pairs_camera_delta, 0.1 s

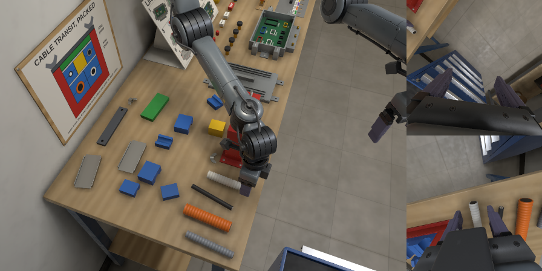R 133 138 930, 0 58 81, -39 75 -53, 58. L 458 -11 766, 0 58 81, 96 -22 15, 94. Base. Camera 894, 0 -58 -81

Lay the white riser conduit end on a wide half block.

R: position x=+0 y=+13 z=+19 rotation rx=-0.1 ry=+0.0 rz=+0.0 | L: position x=+0 y=+0 z=+0 | base forward=+0 left=+0 turn_left=+0.0
